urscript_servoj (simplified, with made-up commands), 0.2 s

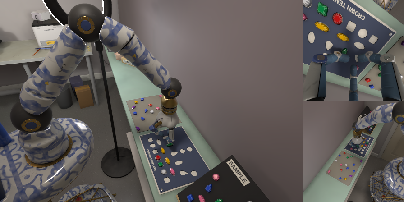R joints 19 35 -15 105 12 43 -103, 454 -231 873, -1 0 -100, 45 89 0, 23, tips 0 -19 133, 17 9 133, -17 10 132. Torso joints 523. Base. Camera 43 -568 1467, 55 58 -60, 73 -68 1
servoj([0.3263, 0.6046, -0.2576, 1.8294, 0.2072, 0.7432, -1.8016])
rq_move(214)
set_thumb([0.000, -0.019, 0.133])
set_index([0.017, 0.009, 0.133])
set_middle([-0.017, 0.010, 0.132])
set_torso([0.523])
set_base([0.000, 0.000, 0.0000])

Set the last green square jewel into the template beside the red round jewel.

servoj([0.2677, 0.6212, -0.1919, 1.7905, 0.1532, 0.7531, -1.8712])
set_index([0.017, 0.009, 0.132])
